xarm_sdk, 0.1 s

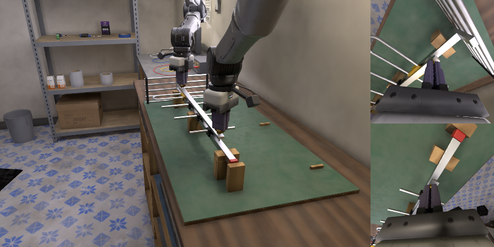R 7 -304 140, 0 -1 -100, -82 -58 0, 2. L 21 138 140, 0 1 -100, 84 54 0, 2. Base. Camera -276 -950 463, 25 87 -41, 96 -28 0
right.set_servo_cartesian([7.3, -303.9, 140.4, 179.9, -0.3, -54.9])
right.set_gripper_position(23)
left.set_servo_cartesian([20.9, 138.1, 140.4, 179.9, -0.3, 122.6])
left.set_gripper_position(23)
base.move(0.0, 0.0, 0.0)

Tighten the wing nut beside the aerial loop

right.set_servo_cartesian([5.6, -302.5, 139.4, 179.9, -0.3, -78.4])
right.set_gripper_position(4)
left.set_servo_cartesian([22.6, 135.9, 140.4, 180.1, 0.1, 99.6])
left.set_gripper_position(0)
base.move(0.1, -0.2, 0.0)
